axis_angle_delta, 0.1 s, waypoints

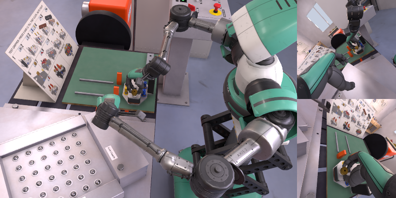R 497 -102 89, 0 0 -100, 80 -61 0, 15, tips 8 29 123, 25 61 125, 6 58 124, -10 41 57, -22 41 52. L 560 116 178, 1 -21 -98, -4 98 -21, 67, tips 15 -6 125, 24 -88 126, 6 -88 125, -10 -40 66, -21 -39 59. Base. Camera 480 752 951, -4 -68 -73, -100 -2 7

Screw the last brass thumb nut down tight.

right position: 0.1 0.1 0.1; rotation: 0.00 0.00 1.00 7.4; gripper: 2.0; thumb: 0.1 -0.2 0.0; index: 0.0 0.2 0.0; middle: 0.0 0.3 0.0; ring: 0.0 0.0 0.0; little: 0.0 0.0 0.0
left position: 0.0 0.0 0.0; rotation: 0.46 0.89 0.09 0.9; gripper: 6.7; thumb: 0.0 0.0 0.0; index: 0.0 0.0 0.0; middle: 0.0 0.0 0.0; ring: 0.0 0.0 0.0; little: 0.0 0.0 -0.1
base: 0.0 0.0 0.0
